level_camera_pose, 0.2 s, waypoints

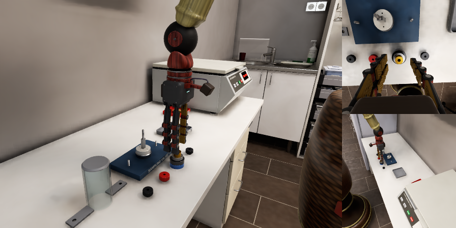R 24 283 554, 0 100 1, 50 -1 87, 56. Base. Camera 1112, 1 34 94, 100 -2 0
R506571388500600501550499587056 B500500500

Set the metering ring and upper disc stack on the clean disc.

hold
